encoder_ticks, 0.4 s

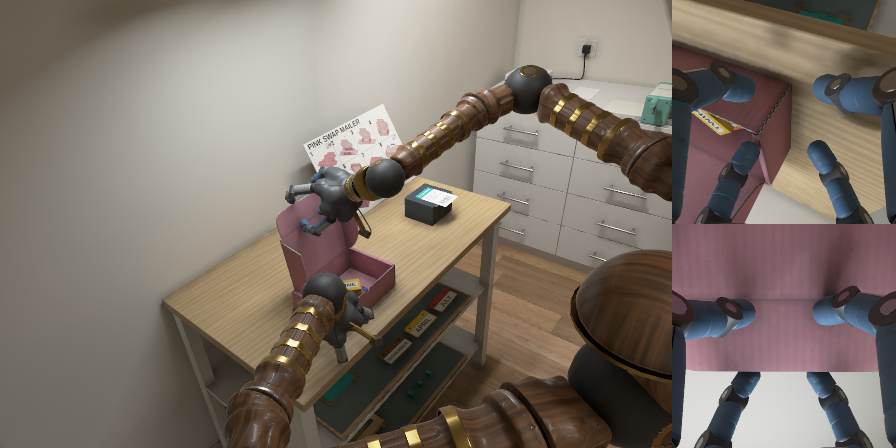R joints 26 104 -100 106 38 -72 50, 860 4 1066, 87 2 -50, 33 72 61, 72, tips 0 -46 179, 46 0 179, 0 46 179, -46 0 179. L joints 59 86 -101 122 69 -51 30, 668 139 864, 37 -41 -83, -66 51 -55, 74, tips 0 46 179, 46 0 179, 0 -48 179, -46 0 179. Torso joints 219. Base. Camera 57 703 1683, 60 -59 -54, -74 -67 -10
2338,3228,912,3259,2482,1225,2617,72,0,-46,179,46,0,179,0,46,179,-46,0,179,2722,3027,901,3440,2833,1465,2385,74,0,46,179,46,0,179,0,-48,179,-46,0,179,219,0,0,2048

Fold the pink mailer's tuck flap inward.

2335,3204,866,3297,2317,1188,2706,72,0,-46,179,46,1,178,0,46,179,-46,0,179,2711,3031,897,3428,2848,1454,2381,58,0,45,179,46,0,179,-2,-39,178,-46,0,179,219,0,0,2048
